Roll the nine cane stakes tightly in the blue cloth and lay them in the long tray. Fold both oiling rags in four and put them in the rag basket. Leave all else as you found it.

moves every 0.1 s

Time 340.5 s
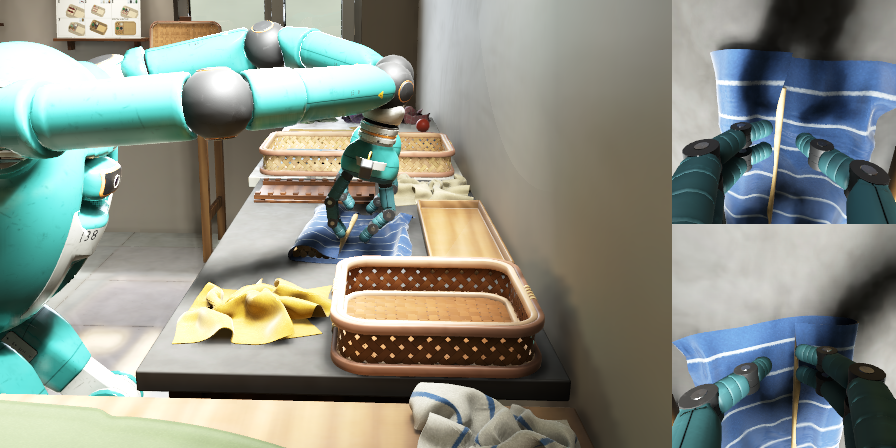C516 R505586545477597502403477510022t500480646i512519646m488519647e460529497 L510584589477597501597523489021t500520645i512481646m488481646e466517634

R504487500499500493500 L503487500500500493500
R503489500500500494500 L502489500500500494500
R502493499500500496500e497492494 L501493499499500496500
R501497499
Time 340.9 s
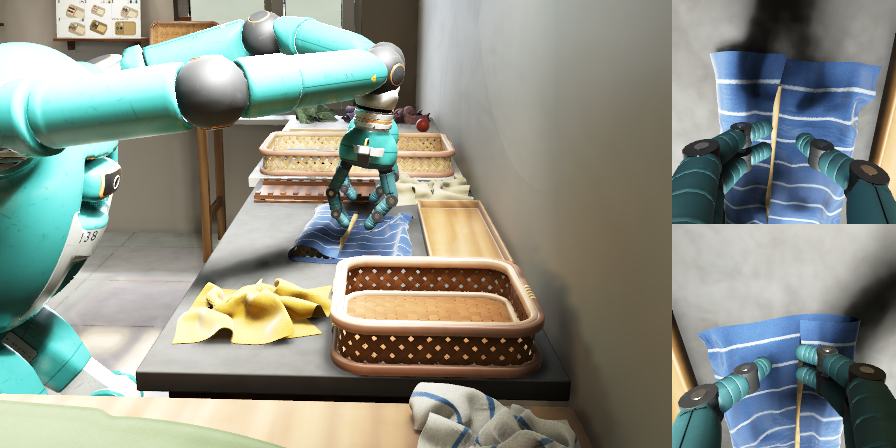C516 R507581544486599501402486510022t500480646i512519646m488519647e459525495 L511580589486599501598514489021t500520645i512481646m488481646e464513637

hold
L501499500
hold
hold
R504500500500500499500 L503500500500500499500
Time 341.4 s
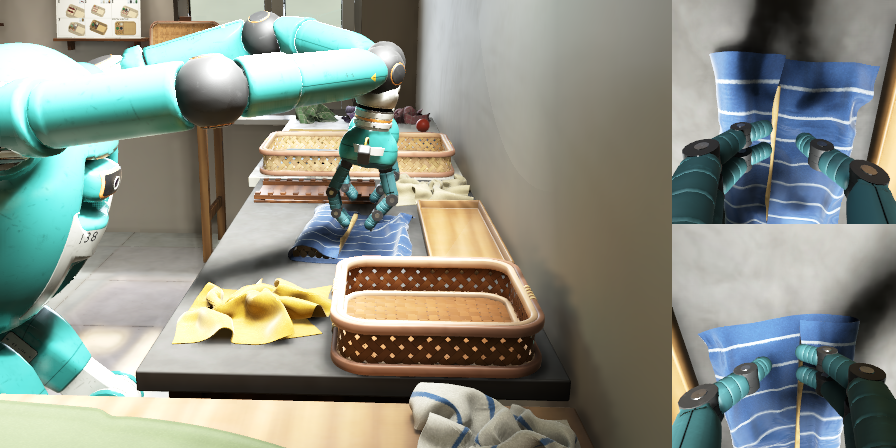C516 R507581544486599501402486510022t500480646i512519646m488519647e458524495 L511580589486599501598514489021t500520645i512481646m488481646e464513637

R508499499500499497500 L507499500500499497500
R514497498500498495500 L513497500500498495500
R520495498500498494500 L518496500500498494500
R522495498500498494500 L520496500500498494500
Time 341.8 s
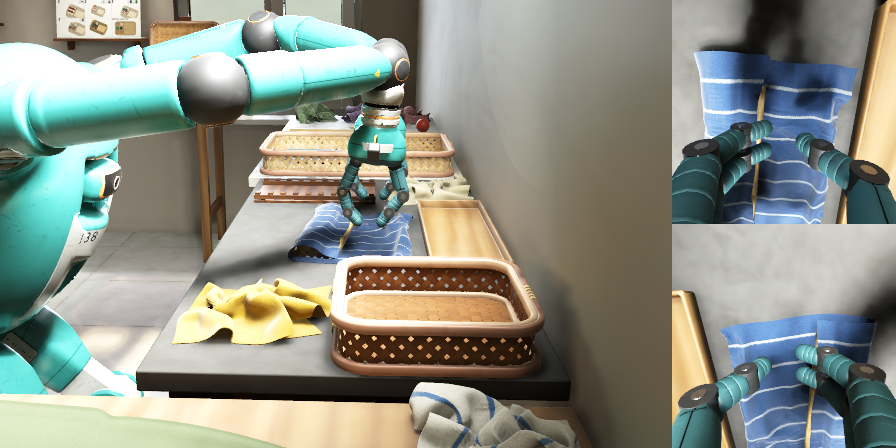C516 R513580544492600500401492508022t500480646i512519646m488519647e459524497 L517578589492600500599508491021t500520645i512481646m488481646e465513636

R521496497500498494500 L520497500500497494500
R516498498500498495500 L516498500500498495500
R511498499500499496500 L510498500500499496500
L505499500
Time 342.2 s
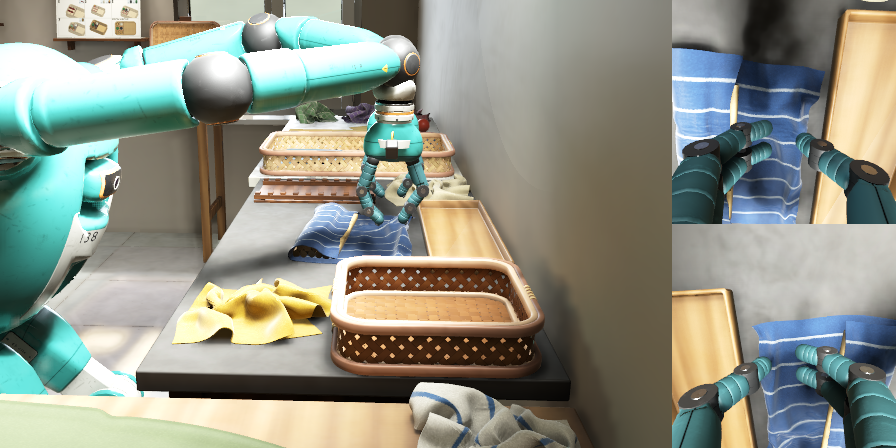C516 R520578543499600500400499506022t500480646i512519646m488519647e459524500 L524577589500600500600500494021t500520645i512481646m488481646e465514633

hold
L500500500
hold
R501501500t500501500 L500500500
R502504501500500501500 L501503501500500501500t500496499i500503499m500502499
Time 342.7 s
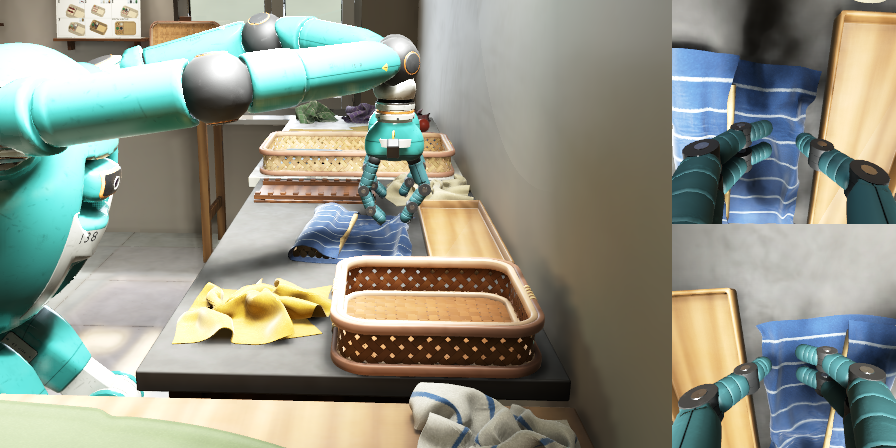C516 R520578543500600500400500506022t500480646i512519646m488519647e460524500 L524577589500600500600500494021t500520645i512481646m488481646e465514633

R503508502500500502500t500503500i500498500m500498500 L502508501500500502500t500497500i500503500m500503500
R504513503500500503500t500504498m500497499 L504513502500500504500t500497499m500502499
R506517504500500504500t500502500m500497500 L505517503500500505500t500493498i500505499m500505499
R506518504500500504500t500503499m500498499 L505518503501500505500t500501500i500499500m500499500
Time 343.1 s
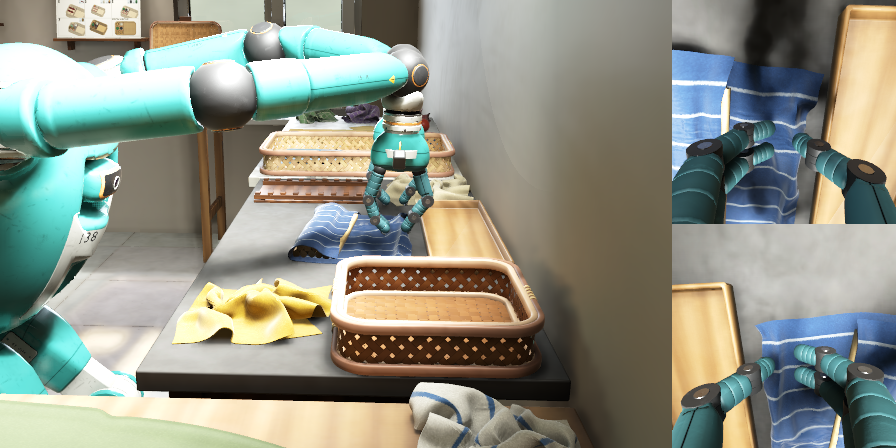C516 R522584544495600500400495506016t500483645i512517646m488517646e461528505 L526582589495600500600505494014t500516644i512484646m488484645e466519630

R505516503500500503500t500507497i500495498m500495498 L504516502501500504500t500496499i500504499m500503500
R503513501t500501500i500499500m500499500 L502513501t500502502i500500501m500500502
R501510501t500505499i500495499m500496499 L501511501t500497500i500503500m500502500
R500508500500500500500t500496502i500501501m500502501e500502500 L501509500t500491497i500507498m500507498
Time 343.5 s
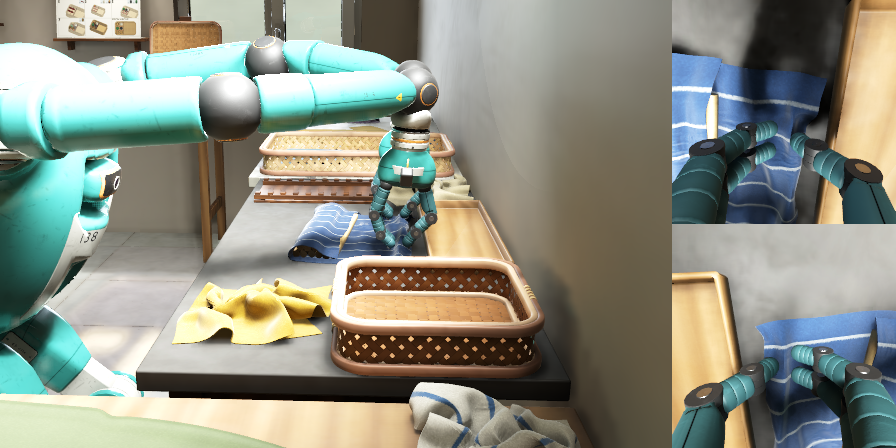C516 R524590545492600500400492506010t500487644i512515646m488514645e462531510 L527588590491600501599509494011t500514645i512486646m488485647e467524626

R500508500i500501501m500502501e500501501 L500508500t500501500i500499500m500501500
R500507500e500501500 L500507500m500499501
R500506500m500501501 L500505500t500506502
R500503500 L500503500i500498501
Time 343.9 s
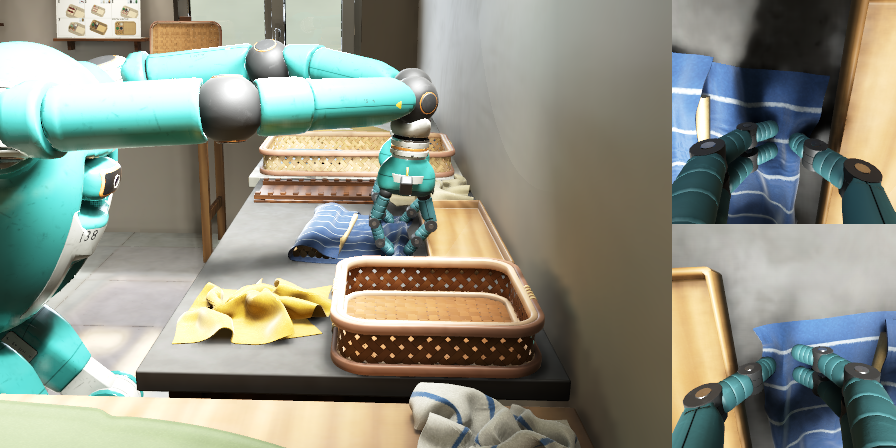C516 R523593545492600500400492506014t500484645i512515646m488515646e462532510 L527591590491600501599509494010t500513644i512486646m488487646e467526626

Lm500499500
Rt500499501 Lt500503502
Lt500504502
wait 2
R500502500 L500502500t500504502i500501500
Lt500503501
R499502500t500504499i500497499m500496499 L499503500t500497499i500504499m500504499
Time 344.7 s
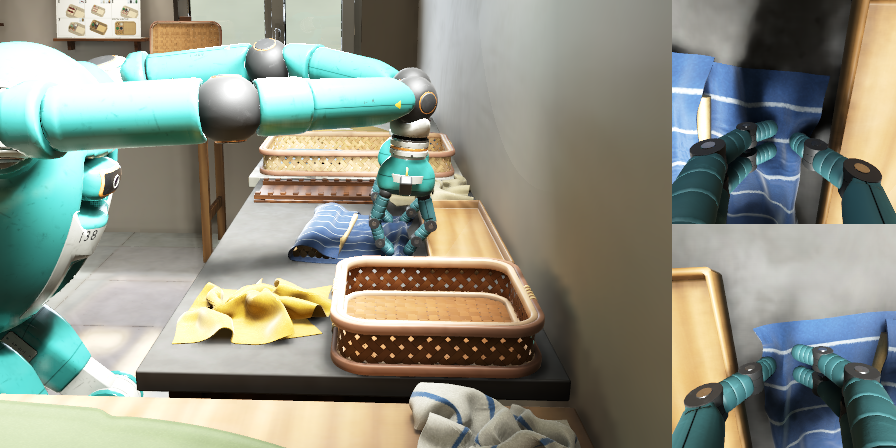C516 R523592545493600501400493506014t500484645i512515646m488516647e462532510 L527591590492600501599508494011t500514645i512486647m488486646e467525626

R498502500t500503500i500497500m500496500 L498503500t500491496i500508497m500508497
R497502500t500503499i500498499m500497499 L497502500500500500500t500486494i500512495m500512495
R497502500500500500500t500507497i500494498m500494498 L497501501500500499500t500487495i500511496m500511496
R497502500t500499500i500501500m500499500 L497500500
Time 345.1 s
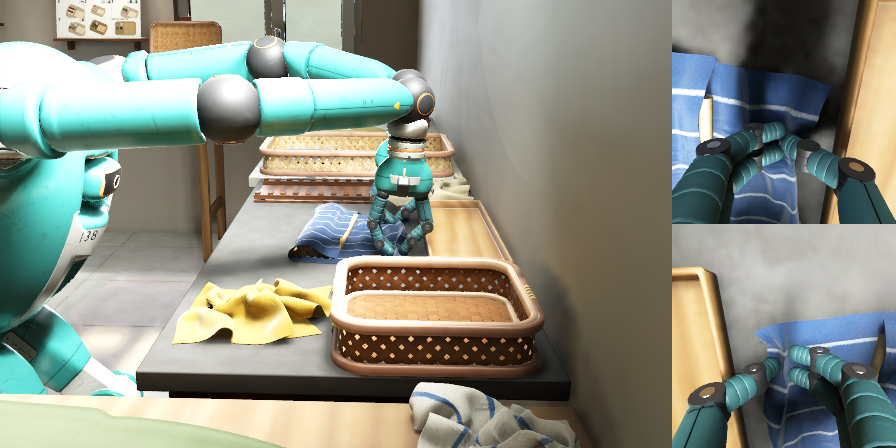C516 R522593545493600501400493506003t500490643i512511645m488510645e462532508 L525592590493600501600507494000t500506642i512493644m488493644e467524628

R497501500t500503499i500498499m500497499 L498500500t500491496
R497500500t500498502i500500501m500500501 L498500500i500508497m500508497
R498501500t500500502i500498501m500497501 Lt500490496
Rt500500502 L499501500
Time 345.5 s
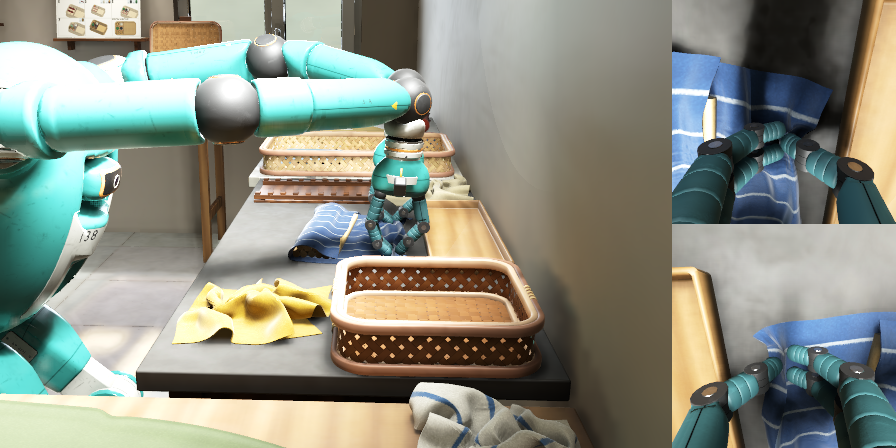C516 R521593545493600501400493506003t500490644i512511646m488509646e461532506 L525592590493600501600507494000t500505642i512493645m488493645e467523630

Rt500502502i500497501m500496501 Lm500508497
Rt500503501i500496500m500495500 Lt500490495i500509496m500509496
R499502500t500504501i500495500m500495500
Rt500504500i500495500m500494499
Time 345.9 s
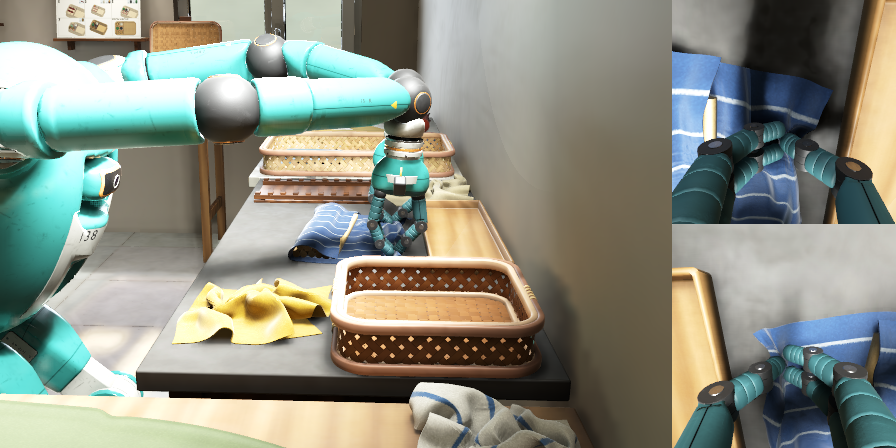C516 R521593545493600501400493506000t500492646i512507647m488506648e461532506 L525592590493600501600507494000t500505643i512493645m488493645e467523630

Rt500501500i500495500m500494499
Rt500500499i500494500
Rt500505498i500496498m500494497
Rt500512495i500492496m500490495
Rt500518491i500488493m500485492
Rt500519491i500487493m500484492
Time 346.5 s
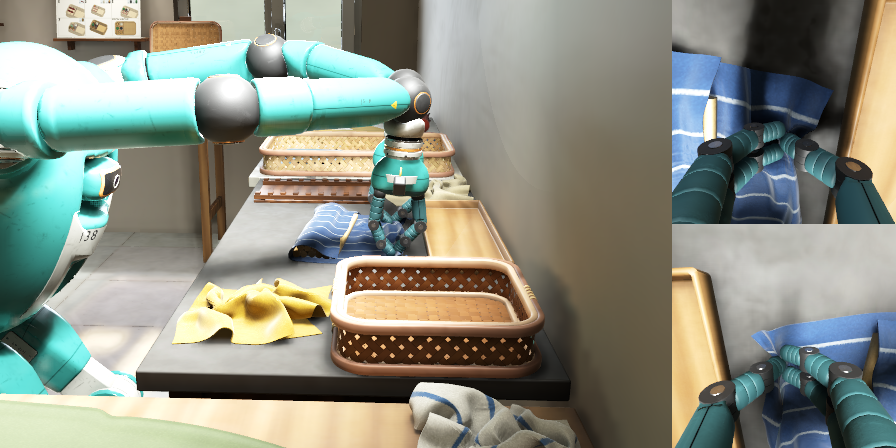C516 R521593545493600501400493506000t500493645i512504647m488505648e461532506 L525592590493600501600508494000t500505643i512493645m488493645e467523630

L500500500500500499500
R500501500t500518491 L500499500
R500499500500500499500 L500497500
R499496500 L500495500
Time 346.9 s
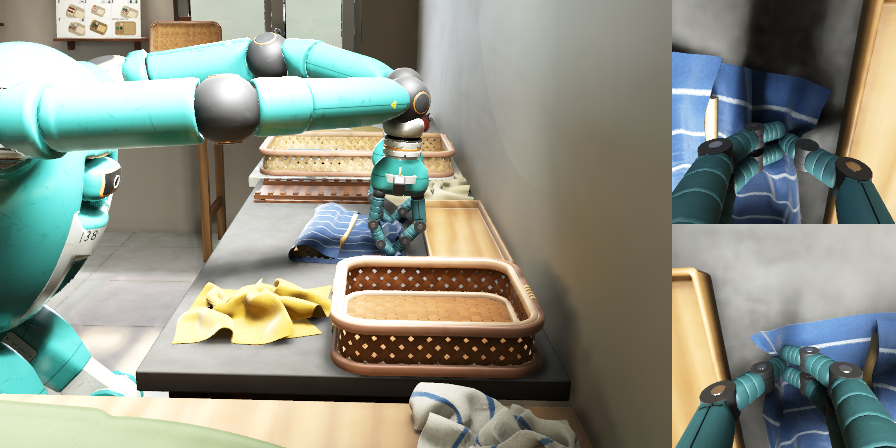C516 R521592545494600501400494506000t500494645i512505647m488505648e461531505 L525591590493600501600507494000t500505643i512493645m488493645e467523630

R499492500500500499500 L499492500499500499500
R498489500 L498490500
R496488500500500499500 L497490500500500498500e497487505
R494487500500501498500 L495489500500501498500
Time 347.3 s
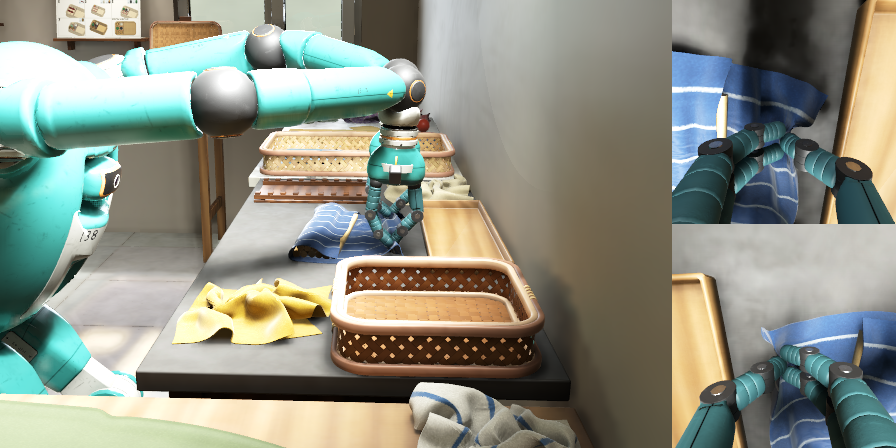C516 R520588545495600501400495506000t500494645i512505647m488505648e461529503 L524588590495600500600505494000t500505643i512494645m488493645e466519633

R493485500500501498500 L494488501500501498500
R492484500500501498500 L493488501500501498500
R491484501500501498500 L493487500500502498500
R491484500500502498500 L493487500
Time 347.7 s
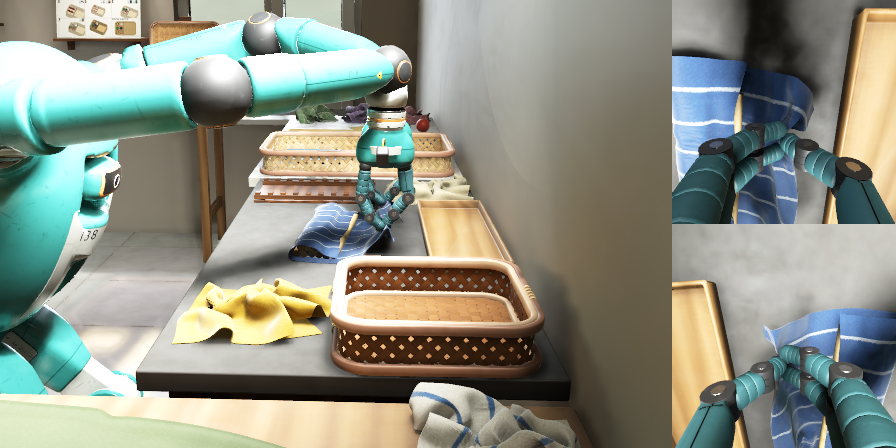C516 R516581545499600501400499508000t500494645i512505647m488505648e459525498 L520581590499600500600501492000t500505643i512494645m488493645e465513637

R490485500 L492489501500501499500
R489486501500501499500 L491490500500502499500
R488488501500502500500e496489493 L491490500
R487490500 L490491500500501500500
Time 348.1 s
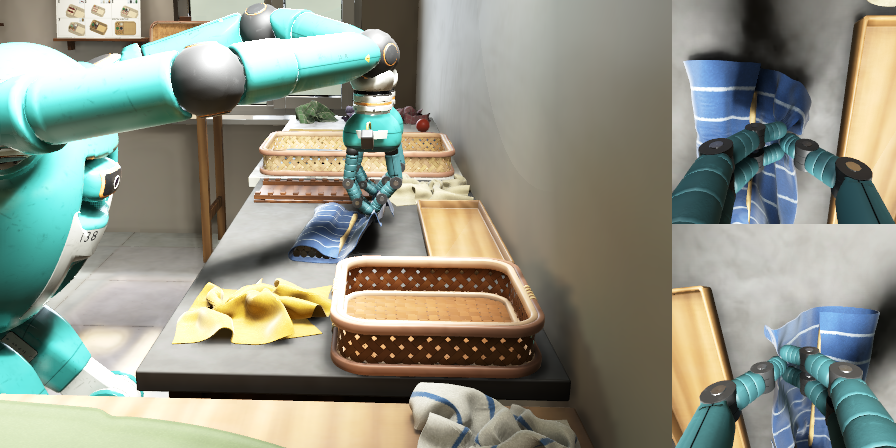C516 R511575546500600500401500510000t500494645i512505647m488505648e458521494 L517577591500600500599500490000t500505643i512494644m488493645e463509640

R487490500500501500500 L490492501500502500500
R488489501500501500500 L491491501
R488491501 L491492500t500490495i500505498m500510496
R490493501500501501500 L492493500
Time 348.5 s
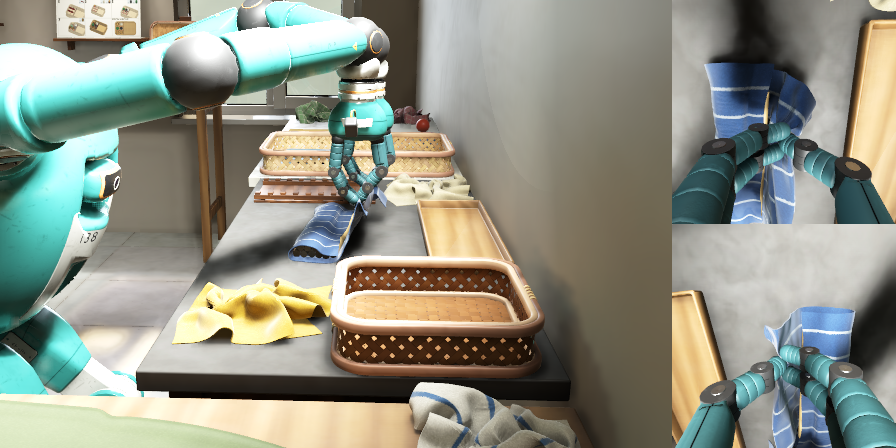C516 R506570546500600500401500512000t500494645i512505647m488505648e456518491 L512573591500600500599500488000t500504642i512498643m488493645e461506644

R492494500 L494495500500501500500
R494495500 L495495500i500505498
R495496500 L495495500
R495496500 L495496500
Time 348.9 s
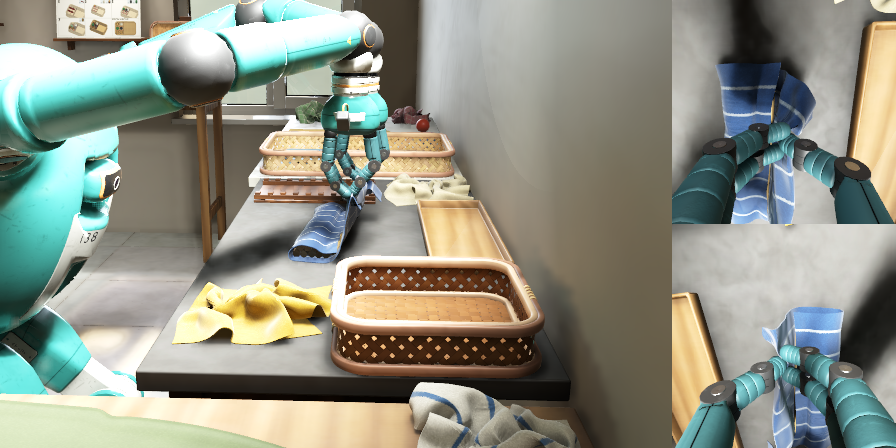C516 R503568546499600500401499512000t500494645i512505647m488505648e455517489 L510571591500600500599500487000t500504642i512498643m488493645e460504645

R495496500 L496496500
R496497500 L497497500
R497498500 L498498500
hold
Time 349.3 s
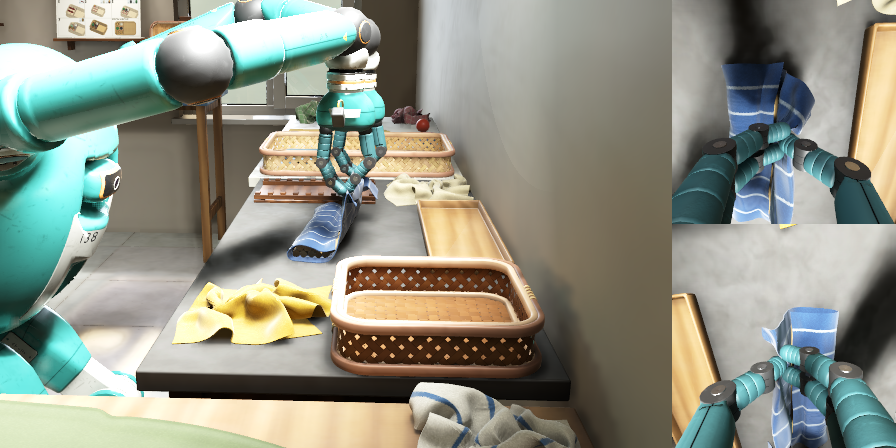C516 R501567546499600500401499512000t500494645i512505647m488505648e454516488 L509570591500600500599500487000t500504642i512498643m488493645e460503646

hold
hold
R500500500500500499500
hold
hold
